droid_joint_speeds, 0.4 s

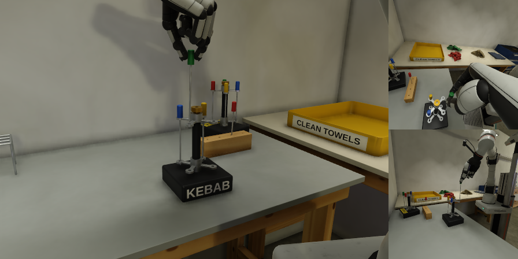R joints -49 19 75 -90 139 99, 520 276 369, 37 -7 -93, -18 -98 1, 1, tips 22 51 176, 22 83 178, 10 64 89, -15 61 80, -31 59 72. Torso joints 483. Camera -236 371 417, 95 -13 -30, -14 -99 1

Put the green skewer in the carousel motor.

[0.01, 0.03, 0.03, 0.09, -0.11, 0.11, 1.00, 0.000, 0.000, 0.000, 0.000, 0.000, 0.000, 0.000, 0.000, 0.000, 0.000, 0.000, 0.000, 0.000, 0.000, 0.000, 0.000]
